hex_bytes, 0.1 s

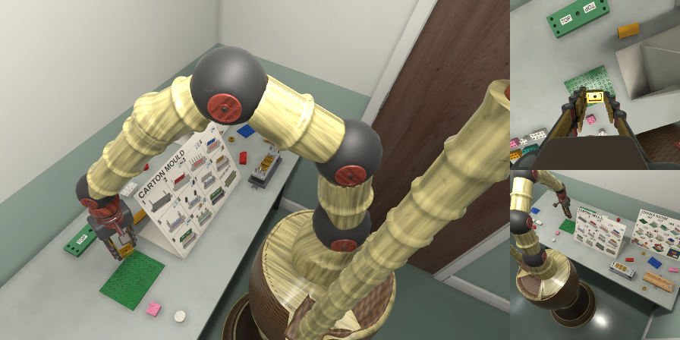R -288 837 399, -1 100 0, 72 0 70, 35. Base. Camera 993, 8 75 65, 99 -11 0

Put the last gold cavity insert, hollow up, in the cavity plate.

74F8FB8007FE7E5882FE6800800800
